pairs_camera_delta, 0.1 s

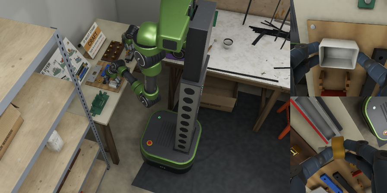R -125 -352 2067, 4 58 81, 66 60 -46, 15, tips 0 -16 145, 12 16 146, -12 16 146. L -233 -96 1993, 5 57 82, -94 -26 23, 53, tips 0 35 145, 12 -35 147, -12 -35 146. Base. Camera 2369, -4 -58 -81

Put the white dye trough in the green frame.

R: position x=+0 y=+0 z=-1 grip=-15 thumb thumb_x=+0 thumb_y=+14 thumb_z=-5 index index_x=+0 index_y=-12 index_z=-5 middle middle_x=+0 middle_y=-12 middle_z=-5 | L: position x=+0 y=-6 z=-8 grip=-16 thumb thumb_x=+0 thumb_y=-21 thumb_z=-6 index index_x=+0 index_y=+18 index_z=-4 middle middle_x=+0 middle_y=+18 middle_z=-4 | base forward=+0 left=+0 turn_left=+0.0
